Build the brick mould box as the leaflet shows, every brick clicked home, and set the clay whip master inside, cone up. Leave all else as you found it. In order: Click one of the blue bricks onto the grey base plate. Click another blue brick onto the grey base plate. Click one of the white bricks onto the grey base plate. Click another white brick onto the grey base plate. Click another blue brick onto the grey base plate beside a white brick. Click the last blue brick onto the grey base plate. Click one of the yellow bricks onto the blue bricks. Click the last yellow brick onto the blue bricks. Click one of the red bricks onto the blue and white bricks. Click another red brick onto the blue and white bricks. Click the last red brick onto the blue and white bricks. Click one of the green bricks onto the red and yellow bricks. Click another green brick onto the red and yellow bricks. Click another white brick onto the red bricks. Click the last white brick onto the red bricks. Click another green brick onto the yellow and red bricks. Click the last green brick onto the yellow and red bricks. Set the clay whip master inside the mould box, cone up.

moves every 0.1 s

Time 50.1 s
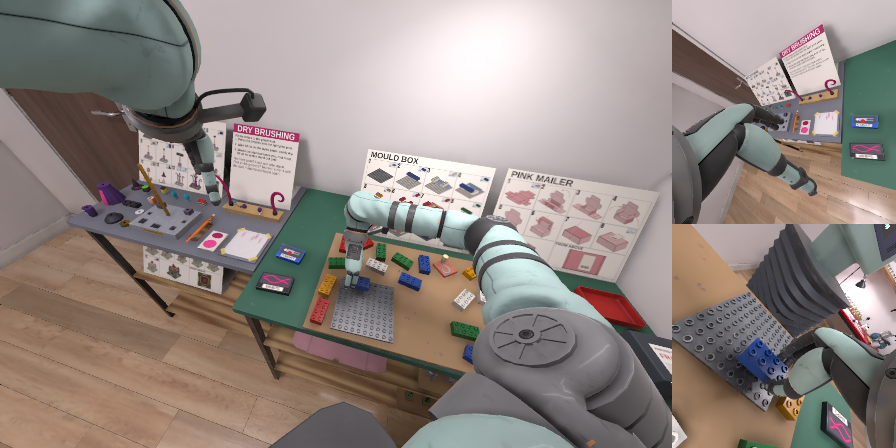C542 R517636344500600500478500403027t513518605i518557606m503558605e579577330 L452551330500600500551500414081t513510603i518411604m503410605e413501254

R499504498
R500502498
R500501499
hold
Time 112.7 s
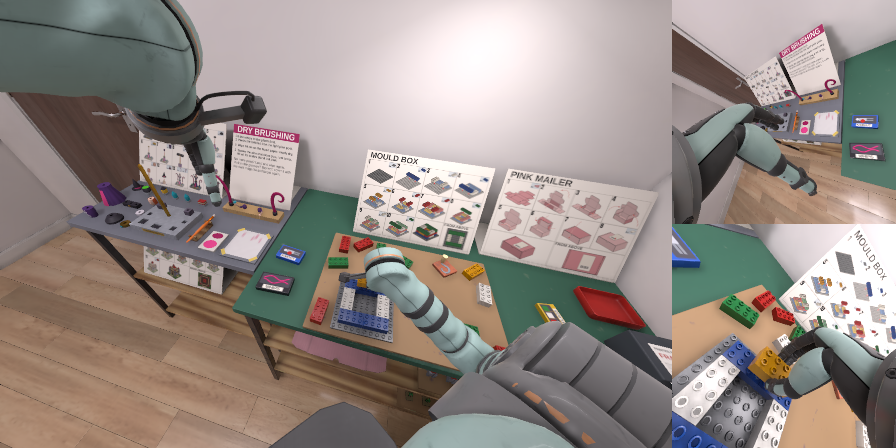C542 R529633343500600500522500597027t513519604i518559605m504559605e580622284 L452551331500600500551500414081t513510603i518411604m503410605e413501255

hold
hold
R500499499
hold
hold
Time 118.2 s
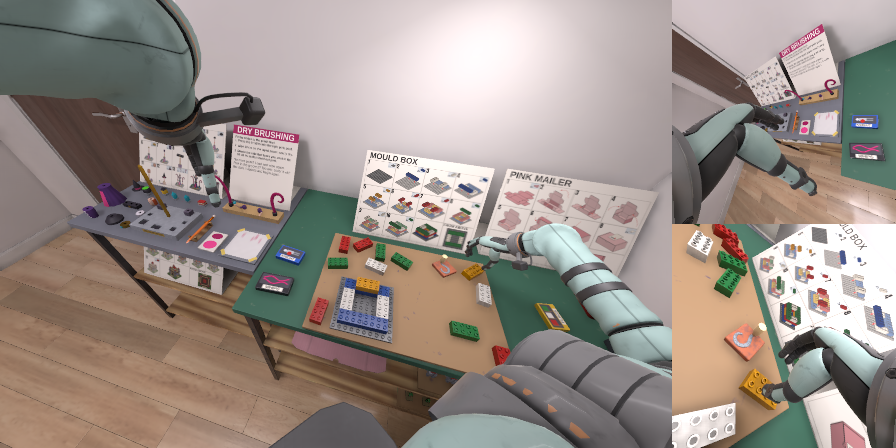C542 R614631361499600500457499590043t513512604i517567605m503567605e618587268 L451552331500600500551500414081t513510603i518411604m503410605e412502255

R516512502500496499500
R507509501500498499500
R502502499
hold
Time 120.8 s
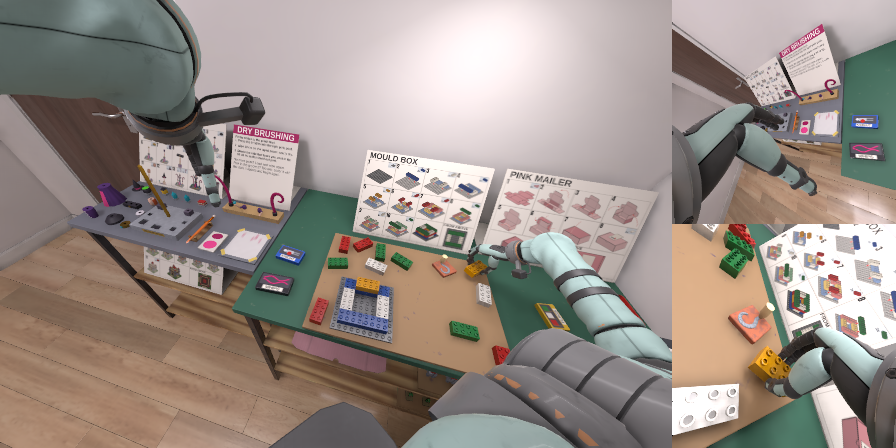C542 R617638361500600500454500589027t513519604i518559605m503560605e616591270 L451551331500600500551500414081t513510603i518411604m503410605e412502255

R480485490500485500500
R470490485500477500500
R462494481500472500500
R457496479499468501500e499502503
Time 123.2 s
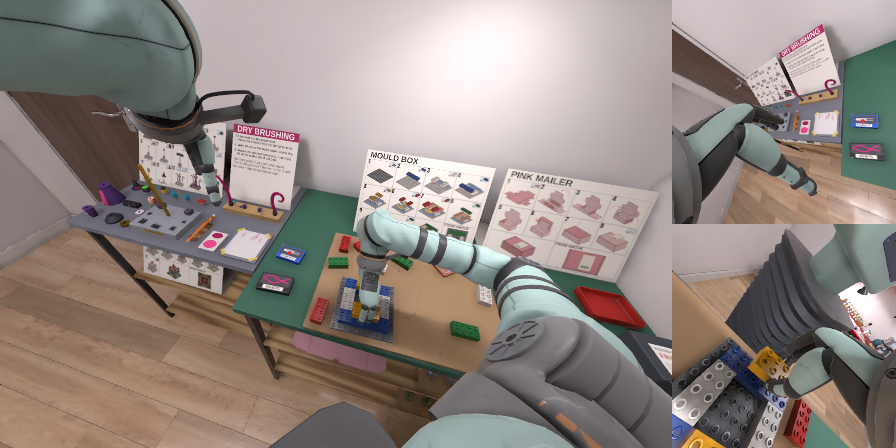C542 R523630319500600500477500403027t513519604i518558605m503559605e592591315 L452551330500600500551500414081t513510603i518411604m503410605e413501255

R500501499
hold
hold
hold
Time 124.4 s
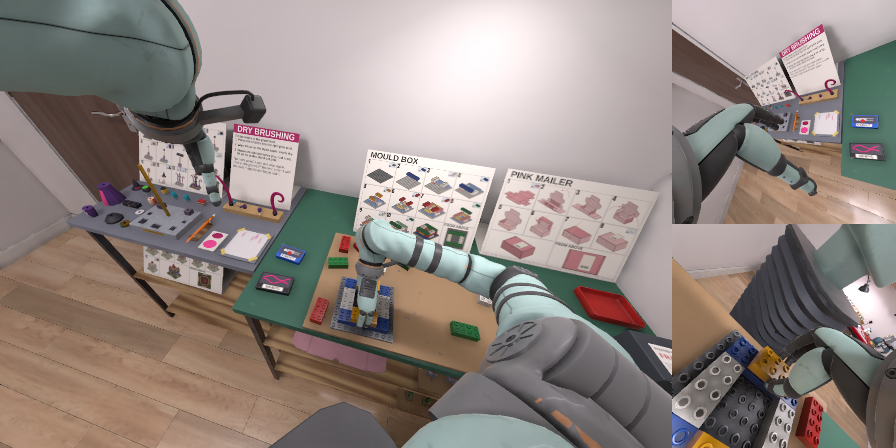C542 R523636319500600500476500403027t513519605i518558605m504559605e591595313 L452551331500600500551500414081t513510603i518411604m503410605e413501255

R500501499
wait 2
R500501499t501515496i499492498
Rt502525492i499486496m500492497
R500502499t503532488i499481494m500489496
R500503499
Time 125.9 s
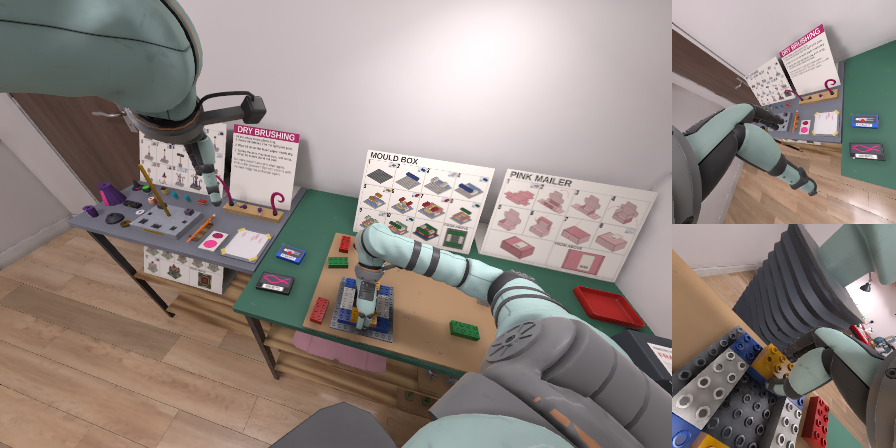C542 R523640320500600500476500403025t513519604i516557605m504558604e591597312 L452551331500600500551500414081t513510603i518411604m503410605e413501255

hold
hold
R500502499t502525492i501485495m500493498
R499501499t501509499i500495499m500497500
R499500499t500499500i500501500m500501500e497504499
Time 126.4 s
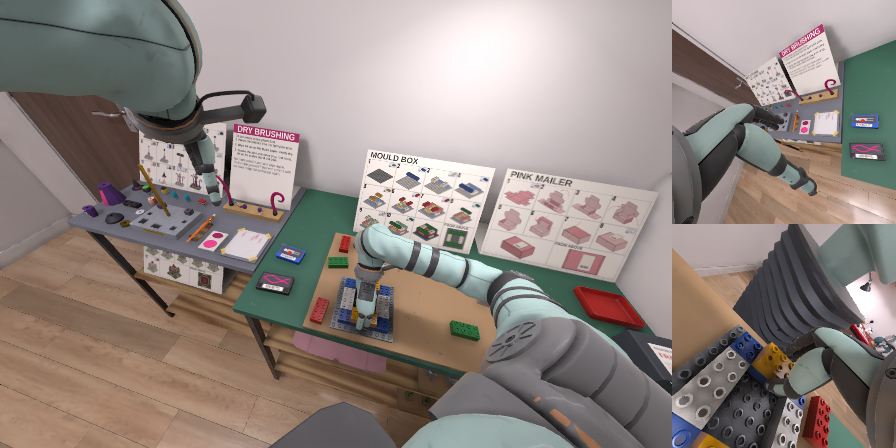C542 R523640319500600500476500403027t513518605i517558605m504558604e590597312 L452551331500600500551500414081t513510603i518411604m503410605e413501255

R500498498t500499500i499501500m500501500
R500493499t500499500i499502500m500502500
R500487499t500499500i500502500m500502500
R500481498t500495499i500506500m500506500
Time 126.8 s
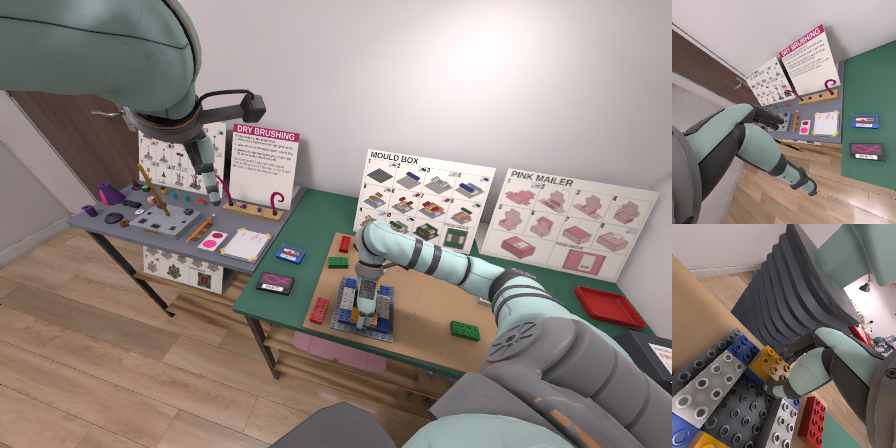C542 R523637319500600500476500403032t513516605i516560605m504561604e591596312 L452551330500600500551500414081t513510603i518411604m503410605e413501254

R502478498500501500500t500494500i501507500m500508501
R512481495500507500500m500506501
R525486492500514500500t500498500i501503500m500502500
R539492489500521500500e542488460
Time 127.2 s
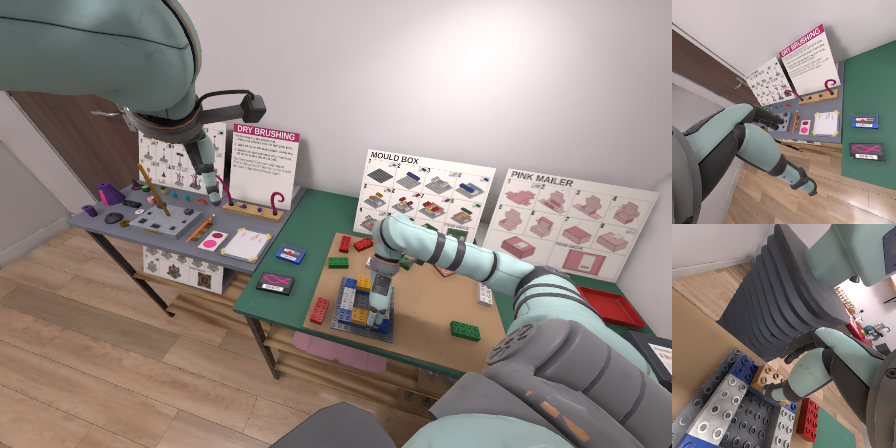C542 R531630317499600500462500408043t513511604i517567605m504567605e599589309 L452551330500600500551500414081t513510603i518411604m503410605e413501254

R550497486499527500500e548488442
R555499483499531500500e546487429
R557500483500532499500e537490421
R558501484500533499500m500501501e524493417
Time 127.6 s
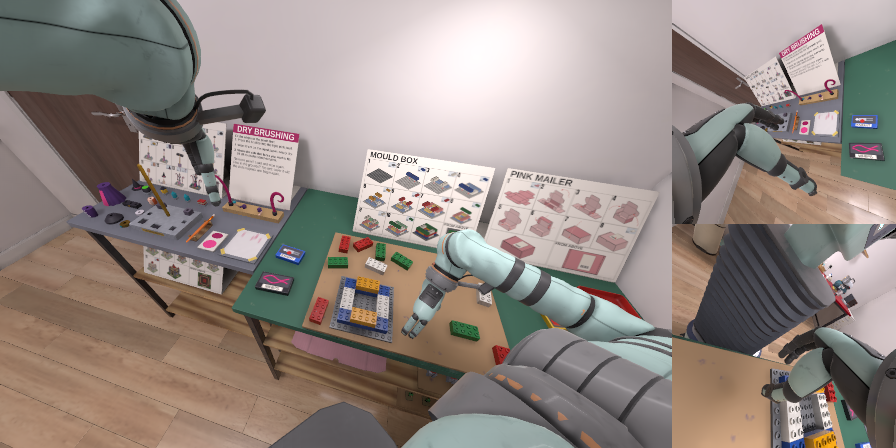C542 R555630310499600500424499435043t513511604i517567605m504567605e618584279 L452551331500600500551500414081t513510603i518411604m503410605e412501255

R559503484499533499500e513494417
R559504483499533499500e502495423
R560504483500533499500
R560504483500533499500
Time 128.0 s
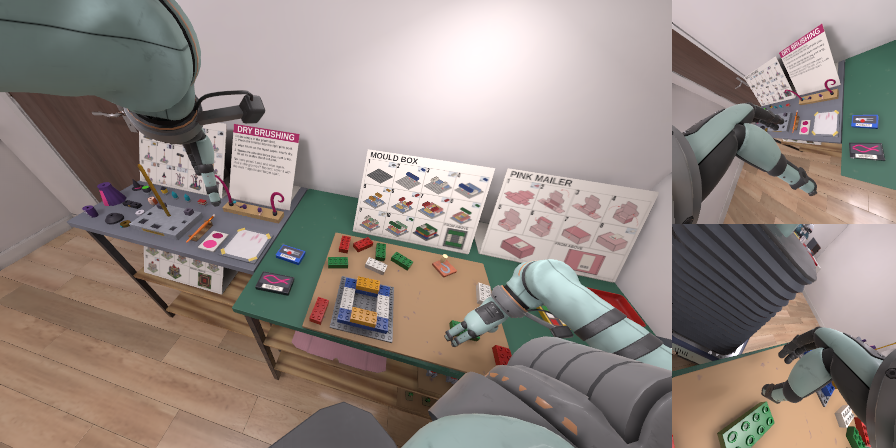C542 R581631304499600500402499480043t513511604i517567605m504568606e619582244 L452551331500600500551500414081t513510603i518411604m503410605e412501255

R558504483499533499500
R552504484500529499500e484501461
R543504487500524499500e482512472
R530505490499517499500e486514485
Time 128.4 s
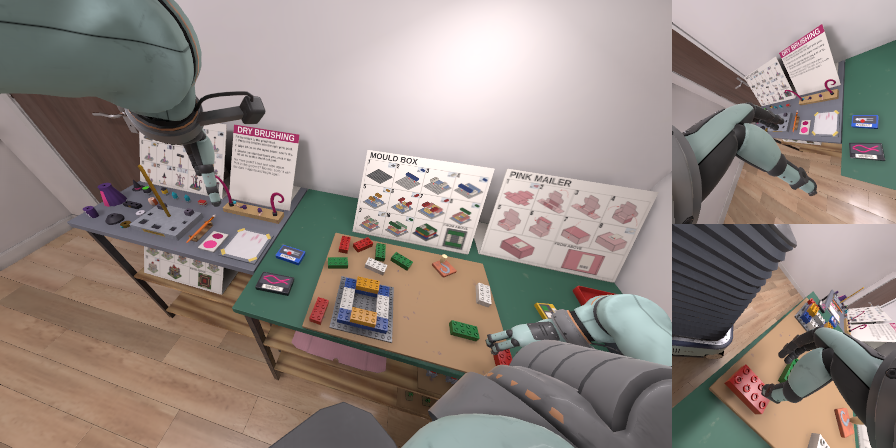C542 R602633298499600500402499520043t513511604i517567605m504568606e613582227 L452551331500600500551500414081t513510603i518411604m503410605e412502256

R517505494500511499500
R508502497500505500500
hold
hold
hold
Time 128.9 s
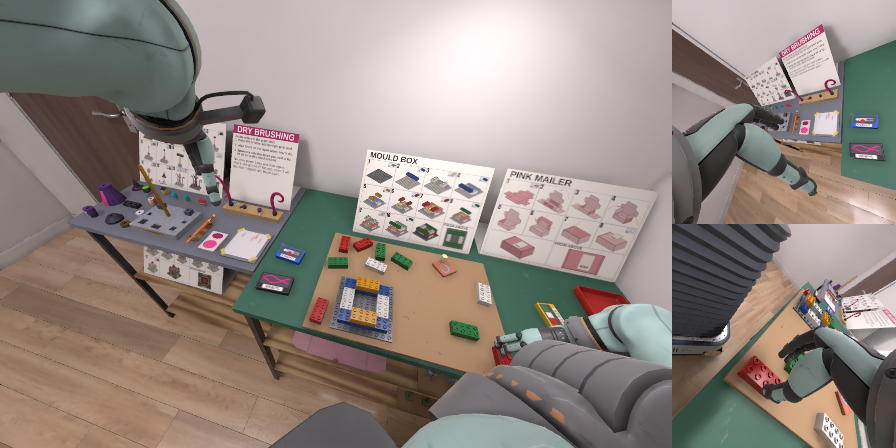C542 R606634297499600500404500527043t513511604i517567605m504568606e611584224 L452551331500600500551500414081t513510603i518411604m503410605e412502255

hold
R498502493
R496505488
R497508489
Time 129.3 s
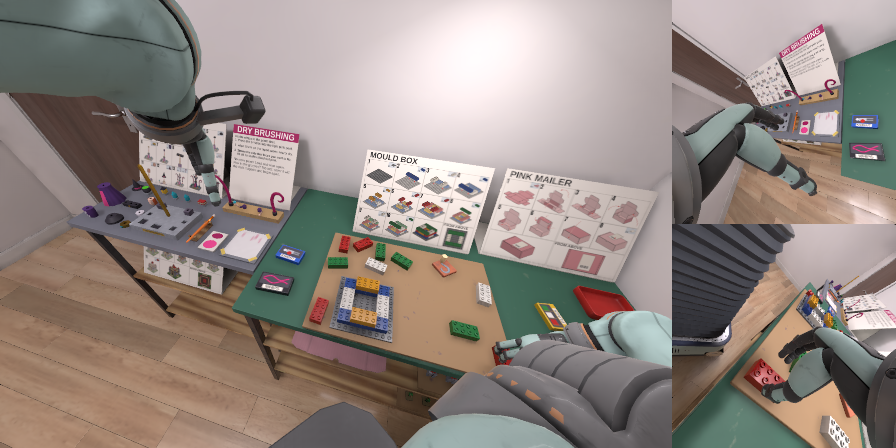C542 R605636294500600500404500527043t513511604i517567605m504568606e609585222 L452551331500600500551500414081t513510603i518411604m503410605e412502255

R498510493
R498512496
R499512499
R500510500
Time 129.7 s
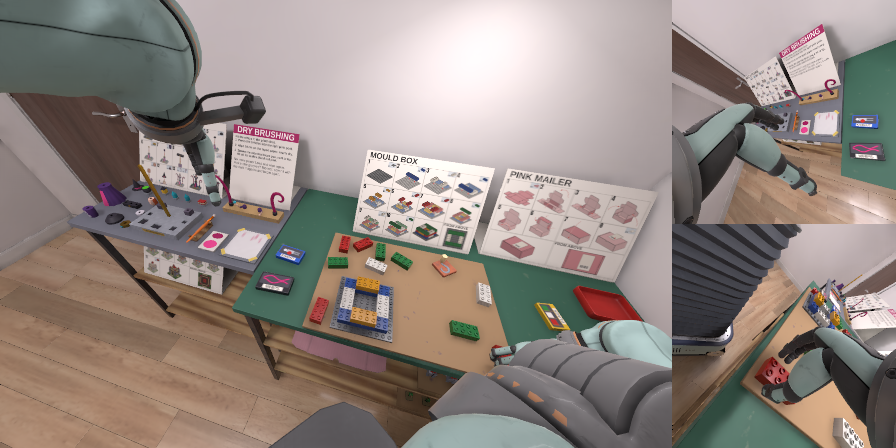C542 R604642293499600500404499527043t513511604i517567605m504568606e607588222 L452551331500600500551500414081t513510603i518411604m503410605e412502255

R500506499t500503500i500497500m500497500
R499503498t500505500i500495500m500494500
R499501499i500495500
Rt500505500i500495500m500494500
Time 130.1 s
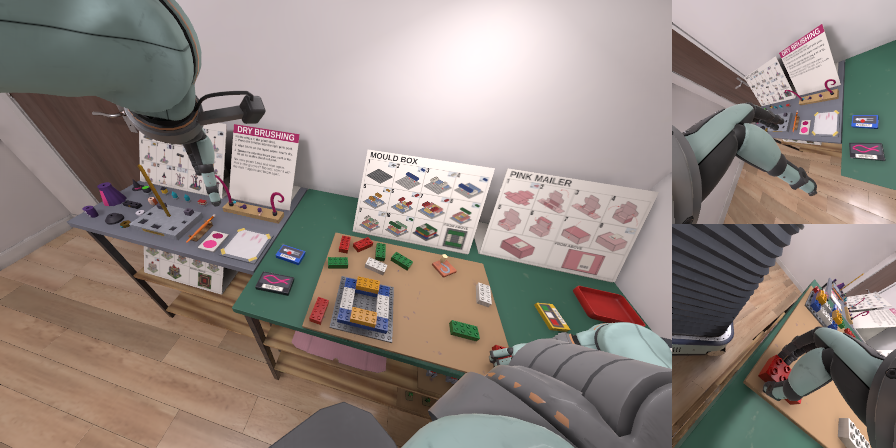C542 R604644293499600500404499527034t513515604i517562605m504562606e606590222 L452551331500600500551500414081t513510603i518411604m503410605e412502255

R500499499t500504500i500495500m500494500
Rt500504500i500495500m500494500
Rt500501500i500495500m500499499
Rt500502500i500498500m500499499
R500498499t500507499i500497499m500498499
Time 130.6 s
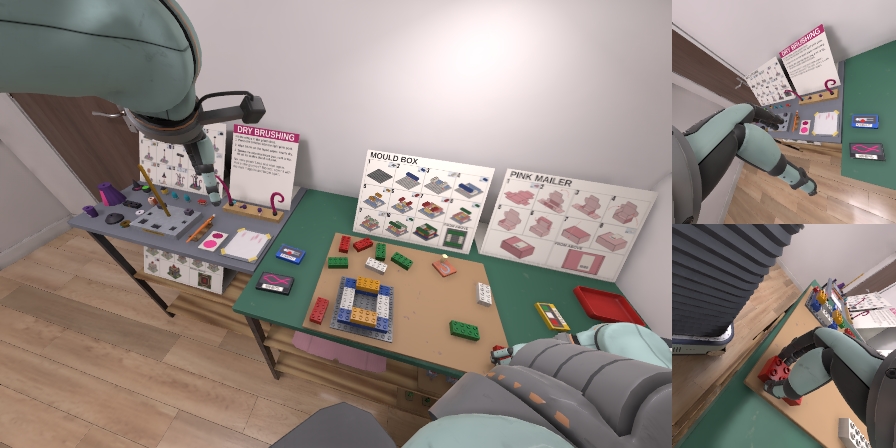C542 R604644293499600500404500527029t513517605i517558606m504559605e606590222 L452551331500600500551500414081t513510603i518411604m503410605e412502255

R500494499t501511498i500494498m500496499
R500489499t501511498
R500485499t501511498i500493499m500495499
R497482500
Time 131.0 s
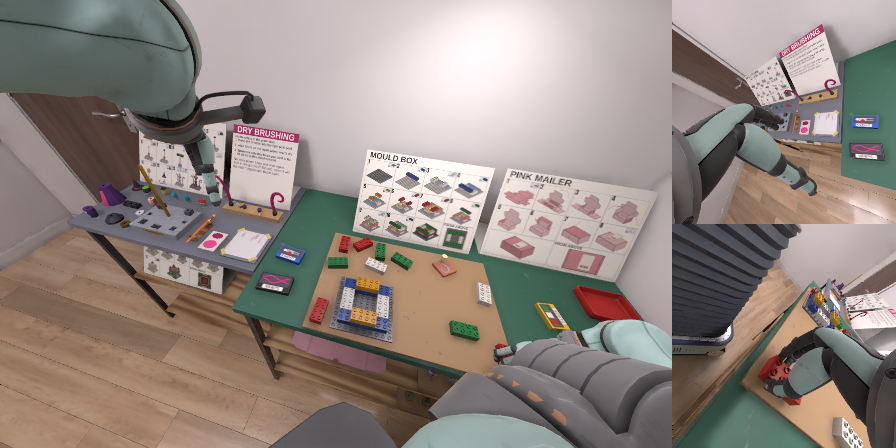C542 R604640293500600500404500527027t513518604i518558605m504558605e607587221 L452551331500600500551500414081t513510603i518411604m503410605e412502255

R489483505
R479485511i500493498e503500504
R469489517e503507511
R461492522500499500500e505510518
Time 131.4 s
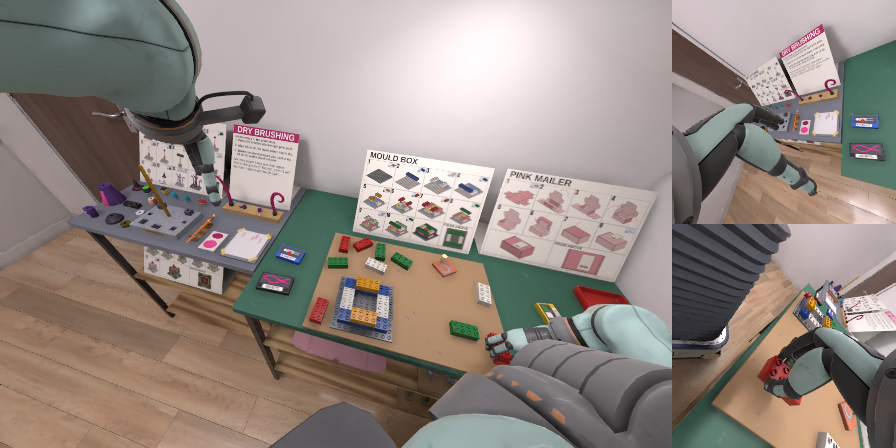C542 R596634298500600500404500527027t513518605i518557605m504558605e609586224 L452551331500600500551500414081t513510603i518411604m503410605e412502255

R455493525e506512523
R453492526e506513528
R453492526501499500500
R452493527
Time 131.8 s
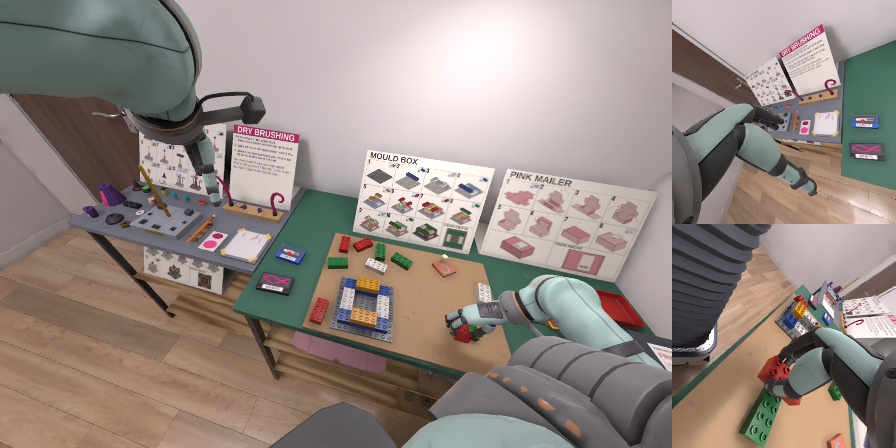C542 R576632310501600500403501525027t513518605i518557605m504558605e612591236 L452551331500600500551500414081t513510603i518411604m503410605e412502255

R452493527501499501500
R452493526e500515548
R452492526500499501500e497515552
R454493526e494512554
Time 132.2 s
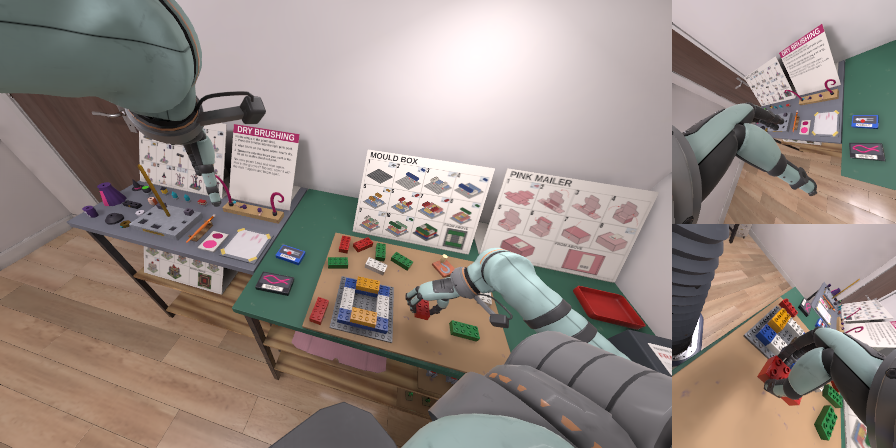C542 R555629322500600499403500524027t513518605i518557605m504558605e614597257 L452551331500600500551500414081t513510603i518411604m503410605e412501255

R459495524e491510548
R465497519e488509540
R475499513501499500500e489508527
R485501508
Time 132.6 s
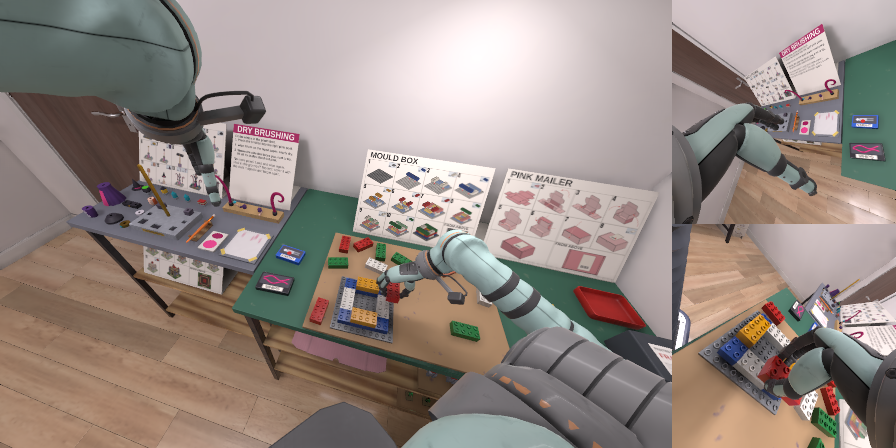C542 R540629331500600499403501523027t513518605i518557605m504558605e610600275 L452551331500600500551500414081t513510603i518411604m503410605e413501255

R493503503
R498503500 L500499498
R500502499
hold
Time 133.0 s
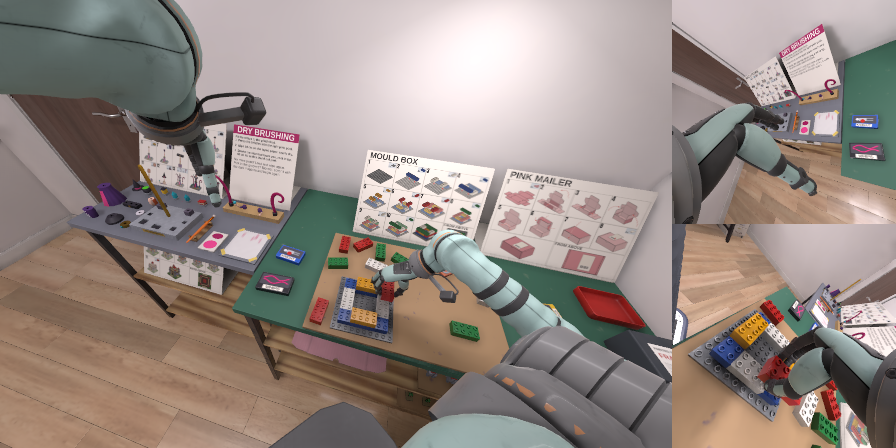C542 R539630332500600500403500522027t513518605i518557605m504558605e608602276 L452552331500600500551500414081t513510603i518411604m503410605e413501255

hold
R499499498
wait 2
R500498499
hold
R500499499
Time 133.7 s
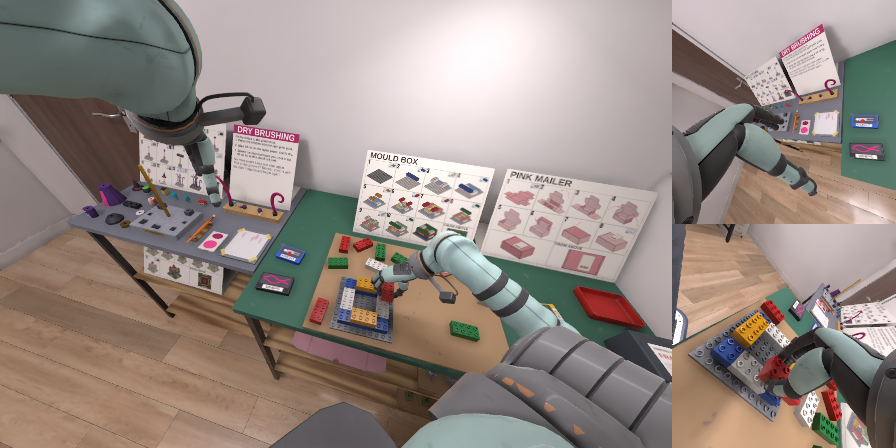C542 R539631332500600500403500523027t513518605i518557605m504558605e608602276 L452552331500600500551500414081t513510603i518411604m503410605e413501255

R499504499
R499509499
R498509499
R498507499
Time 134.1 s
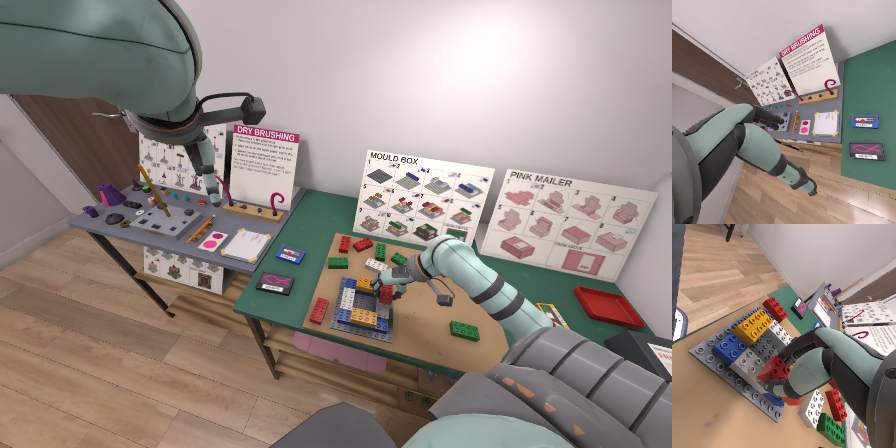C542 R538634332500600500403500523027t513518605i518557605m504558605e607604275 L452552331500600500551500414081t513510603i518411604m503410605e413501255

R499505499
R499503499
R500502499
R500501499
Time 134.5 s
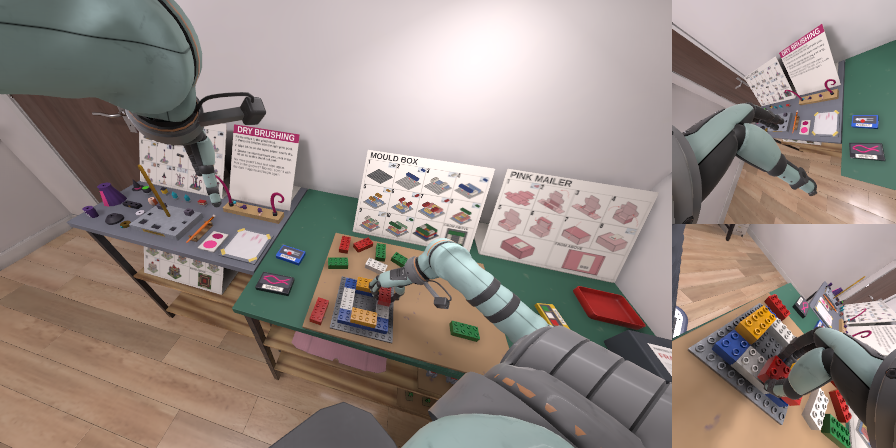C542 R538637332500600500403500522027t513518605i518557605m504558605e606605274 L452552331500600500551500414081t513510603i518411604m503410605e413501255

Rt501512497
R500500499
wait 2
R500501499
Rt501509499i499495499m500497500
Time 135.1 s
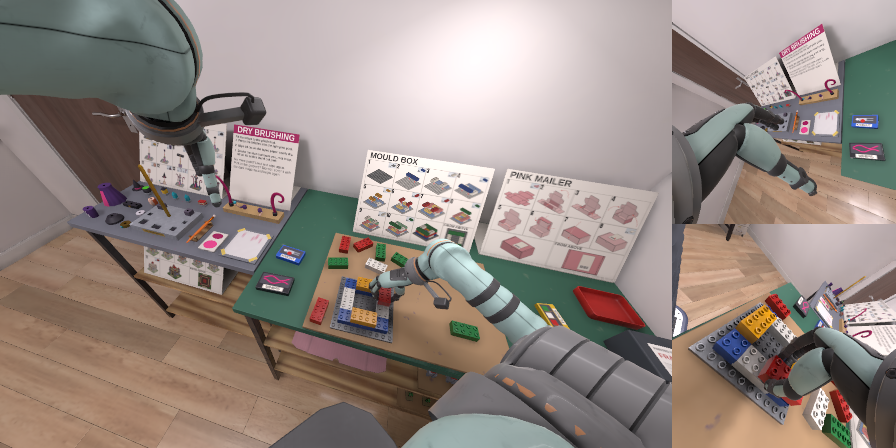C542 R538637333500600500403500522027t513518604i518557605m504558605e606605274 L452552331500600500551500414081t513510603i518411604m503410605e413502255

Rt500503500i500498500m500499500
R500499499t500499500i500501500m500501500
R500498499t500499500i500501500m500501500
R500496499t500498500i500502500m500502500
R500489498t500498500i500502500m500503500
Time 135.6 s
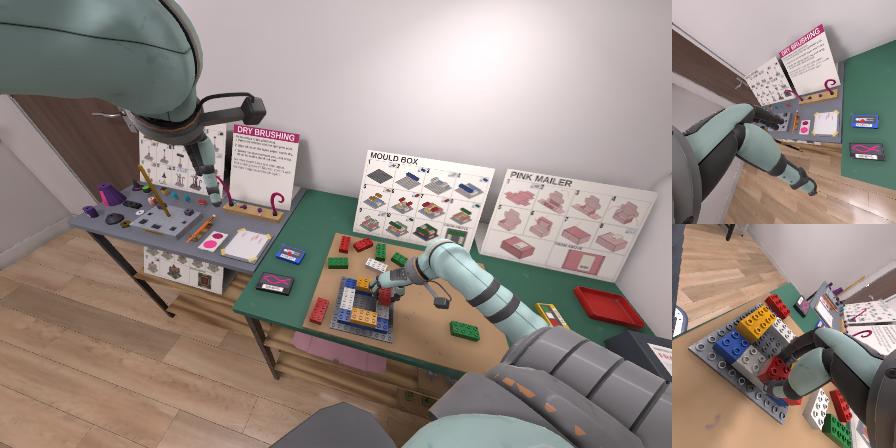C542 R538637332500600500403500523031t513516604i518559605m504560606e606605274 L452552331500600500551500414081t513510603i518411604m503410605e413501255

R502484499t500495500i500507500m500507500e504495504
R514487503t500496500
R526494506t500498500
R520498504m500501499
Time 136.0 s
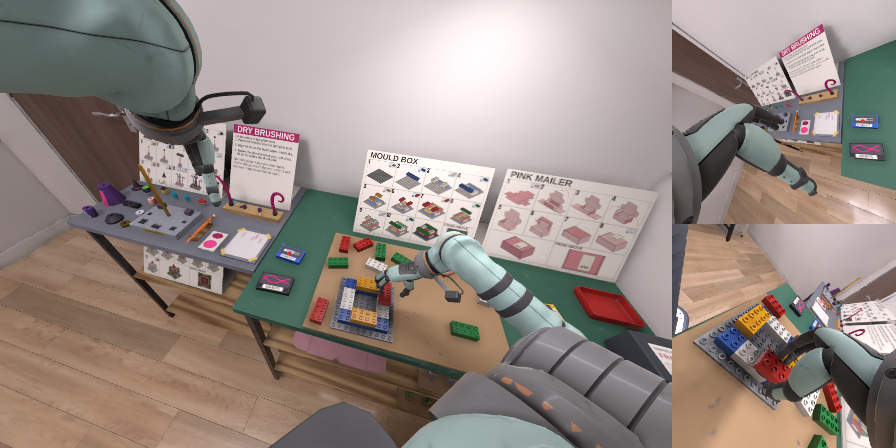C542 R544632334500600500403500523041t513512604i518566605m504566606e609601274 L452551331500600500551500414081t513510603i518411604m503410605e413501255

R507500501
R500502499
R498504499
R499506499
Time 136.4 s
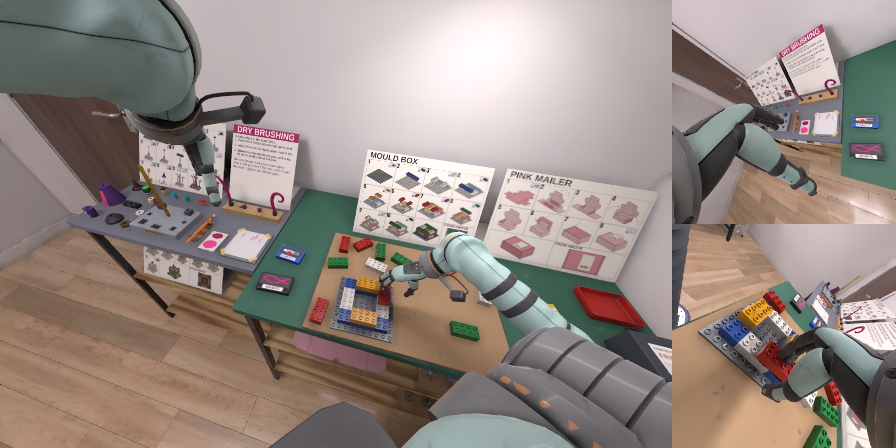C542 R546633335500600500403500522041t513512604i518566605m504566605e609601273 L452551331500600500551500414081t513510603i518411604m503410605e412501255

R500510499
R501515498m500501501
R501518499m500502502e492512494
R501517499i501503501m500503502
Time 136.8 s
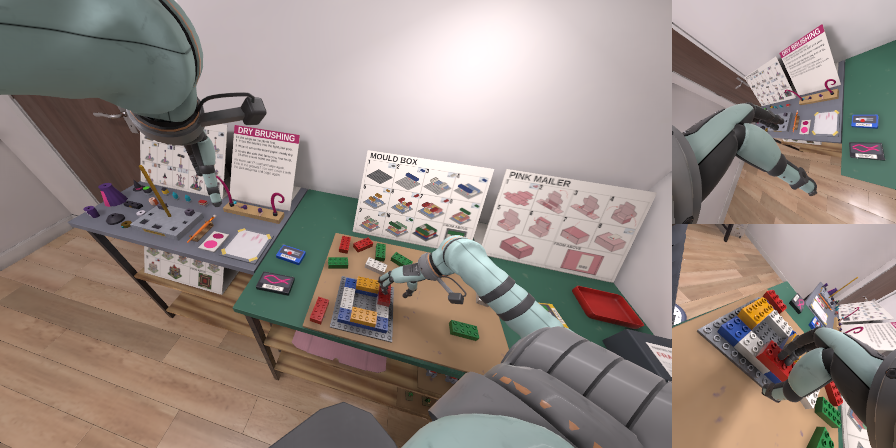C542 R545635336497600501403497523038t513512604i517563604m503563603e608604273 L452551331500600500551500414081t513510603i518411604m503410605e413502257

Ri501504501m500505503
R500500502500500500500
Ri501505502
R499501501499500498500i501504501m500505502
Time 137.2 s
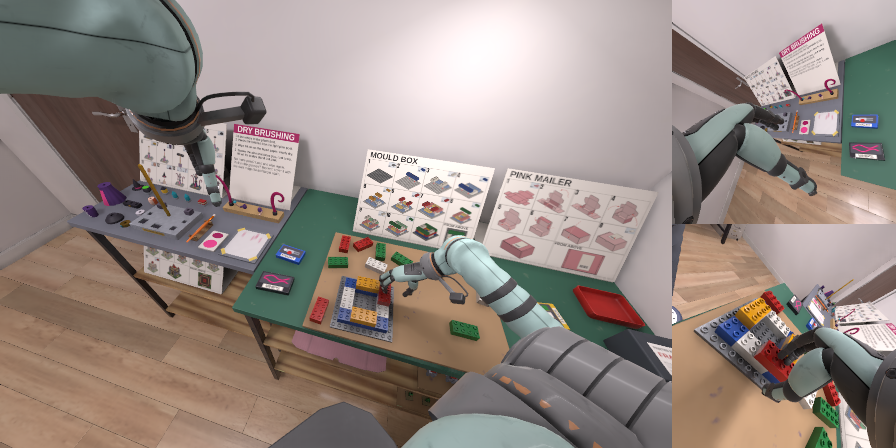C542 R545634335495600502403495523039t513512604i518564605m504564605e608604271 L452551331500600500551500414081t513510603i518411604m503410605e413502255

Ri500505501
R499502498m499506502
R499501498
R500500499i500505500
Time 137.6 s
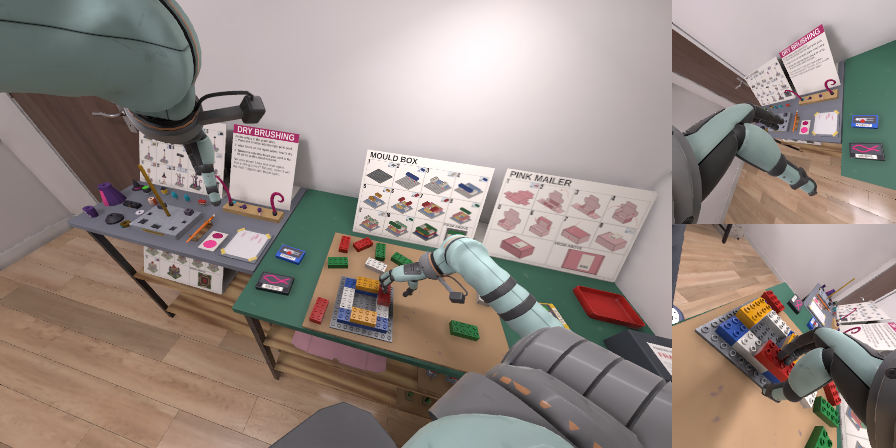C542 R545634335496600501403496523040t513512604i518565606m503565606e608603272 L452551331500600500551500414081t513510603i518411604m503410605e412502255

R500499499
Ri500505500
R500499498m500506501
R499499497500500498500m500505500
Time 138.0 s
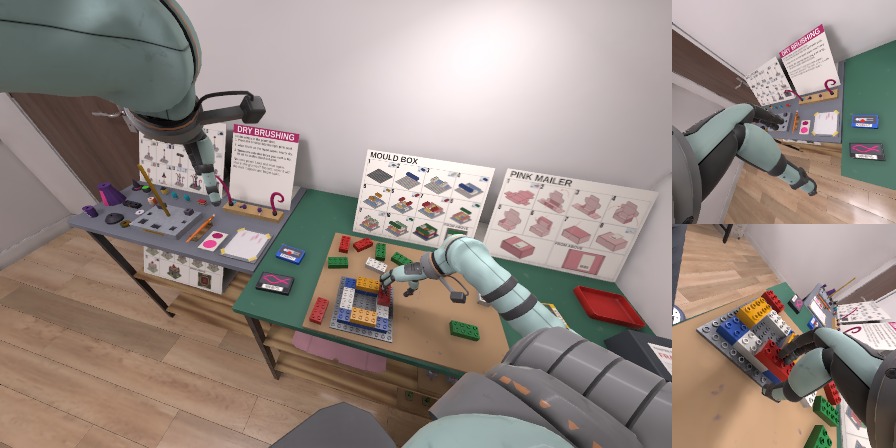C542 R546634335497600501403497523042t513512604i518567606m503567606e608603271 L452551331500600500551500414081t513510603i518411604m503410605e412501255

R499498497499499496500
R499494497
R498490500500501499500t500499500m500504500
R496489510500506499500i500499499m500500499
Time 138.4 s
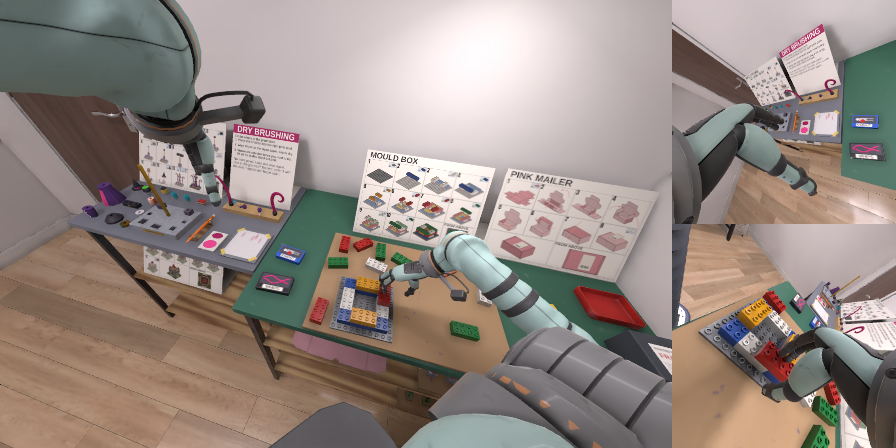C542 R546632335500600500403500523045t513512604i518570606m503571606e610601273 L452551331500600500551500414081t513510603i518411604m503410605e412501255

R493491522500510500500i500498499m500497499 L500499498
R489494535500516500500i500498500e487506527
R486497545500521500500i500499500e480510532
R484498551500523500500e477509535
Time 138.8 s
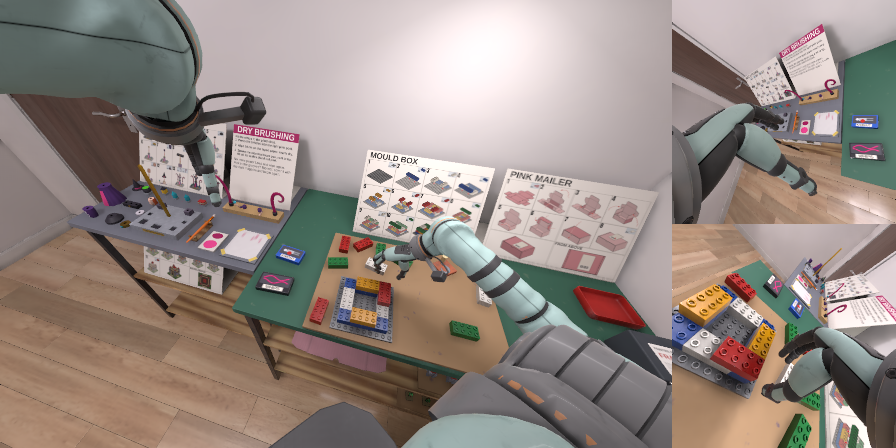C542 R542630350501600499411501545044t513512604i518568605m503568605e605602285 L452551331500600500551500414081t513510603i518411604m503410605e412501255

R483499553501525500500i500499500m500499500e474508536
R483501553501525500500e470509535
R484503552501525500500e466509533
R485504547502522500500e466508528
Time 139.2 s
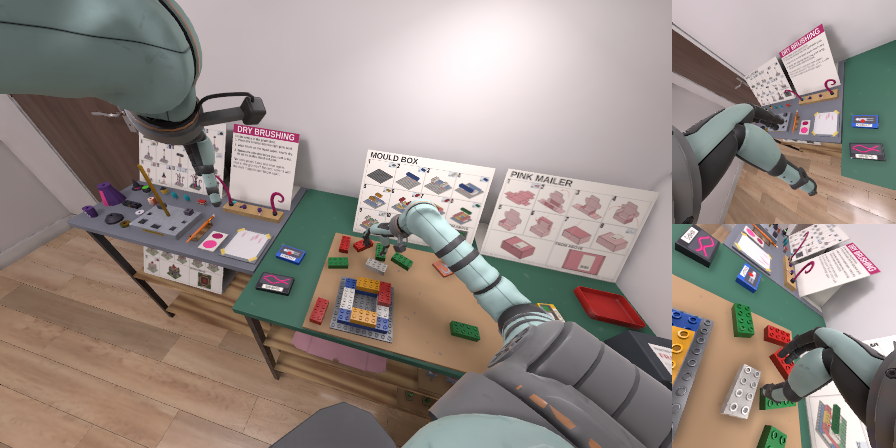C542 R535631373500600498433502574043t513511604i518567605m503567605e593605301 L452551331500600500551500414081t513510603i518411604m503410605e413501255

R487505539502518500500
R491505527501513500500
R494504515501509499500
R497502507
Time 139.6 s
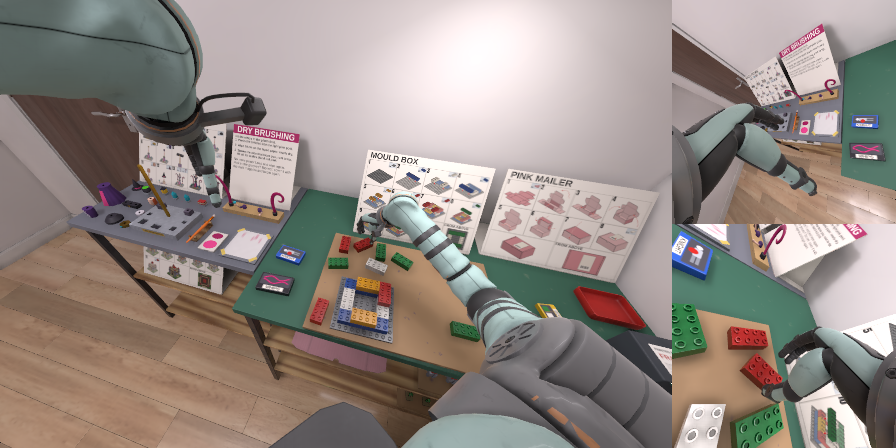C542 R531634386500600499450501586043t513511604i518567605m503567605e583607308 L452552331500600500551500414081t513510603i518411604m503410605e413501255

R499500501501501500500
hold
hold
hold
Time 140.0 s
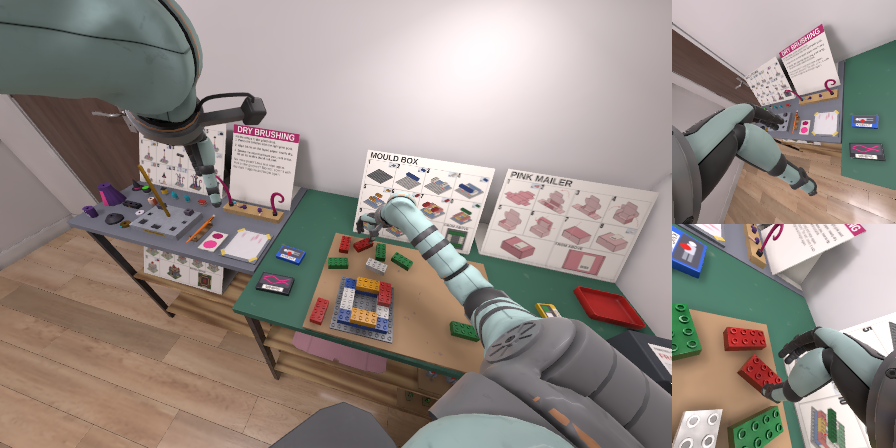C542 R531635387500600499451501587043t513511604i518567605m503567605e583607308 L452552331500600500551500414081t513510603i518411604m503410605e413501255

R496501497501500500500
R493504495
R494507495
R497510497
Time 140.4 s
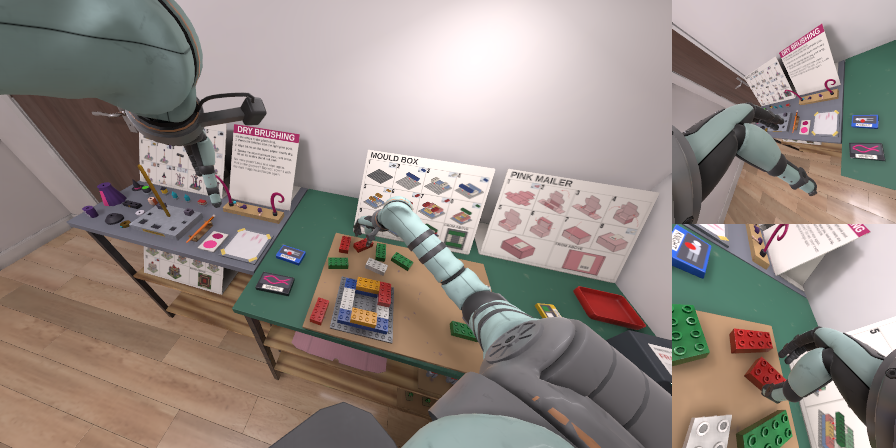C542 R529638386500600500451500587043t513511604i518567605m503567605e582608307 L452552331500600500551500414081t513510603i518411604m503410605e413501255

R498511498
R499511498
R500509499
R500507499t500503500i500497500m500497500
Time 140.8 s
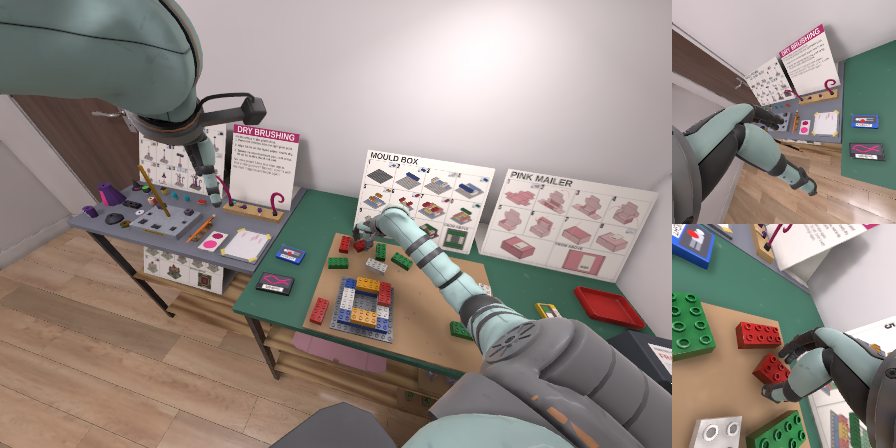C542 R528643386500600500451500587043t513511604i518567605m503567605e581610306 L452552331500600500551500414081t513510603i518411604m503410605e413501255

R500503499t500505500i500495500m500495500
R500500499i500495500m500495500
Rt500504500i500495500m500495500
Rt500504500i500495500m500495500
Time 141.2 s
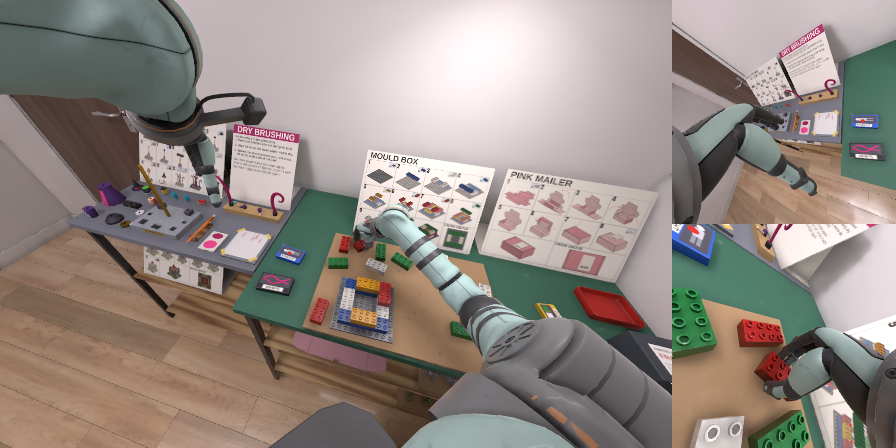C542 R529644386500600500451500587032t513516604i518561605m503561605e580610306 L452552331500600500551500414081t513510603i518411604m503410605e413501255

Rt500504500i500495500m500495500
Rt500504500i500495500m500495500
Rt500502500i500499500m500499500
Rt500506499i500497499m500499499
R499494498t501511498i500495499m500498499
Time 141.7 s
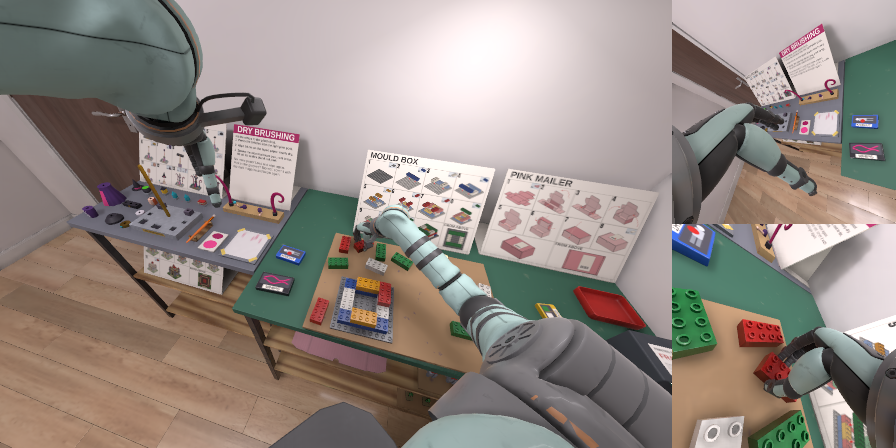C542 R529644386500600500451500587028t513518605i518558605m503559605e580610306 L452552331500600500551500414081t513510603i518411604m503410605e413501255

R499489498i500494498
R500484499t501512498i500492499m500495499
R500481497500499500500i500492498
R497479488500495500500
